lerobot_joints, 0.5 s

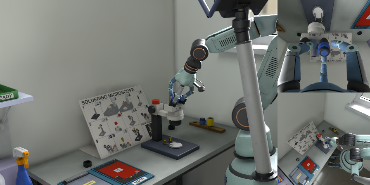R joints -1 -38 140 -18 41 -25, 273 -46 274, 46 -19 -87, 74 62 25, 44, tips 0 -30 147, 26 15 146, -26 15 147. Torso joints 195. Base. Camera -146 1405 673, 37 -90 -24, -93 -37 -4
{"j1.pos": -1.0, "j2.pos": -37.9, "j3.pos": 139.9, "j4.pos": -18.1, "j5.pos": 41.2, "j6.pos": -24.9, "grip.pos": 31, "thumb_x.pos": 0.0, "thumb_y.pos": -30.0, "thumb_z.pos": 146.8, "index_x.pos": 26.0, "index_y.pos": 15.3, "index_z.pos": 146.5, "middle_x.pos": -25.9, "middle_y.pos": 15.1, "middle_z.pos": 146.7, "t1.pos": 195.0, "forward.pos": 0.0, "left.pos": 0.0, "turn_left.pos": 0.0}

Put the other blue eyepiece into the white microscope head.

{"j1.pos": 0.4, "j2.pos": -36.9, "j3.pos": 134.1, "j4.pos": -13.8, "j5.pos": 47.9, "j6.pos": -29.4, "grip.pos": 31, "thumb_x.pos": 0.0, "thumb_y.pos": -30.5, "thumb_z.pos": 146.8, "index_x.pos": 25.6, "index_y.pos": 15.0, "index_z.pos": 146.4, "middle_x.pos": -26.6, "middle_y.pos": 15.6, "middle_z.pos": 146.7, "t1.pos": 195.0, "forward.pos": -0.1, "left.pos": 0.1, "turn_left.pos": 0.0}
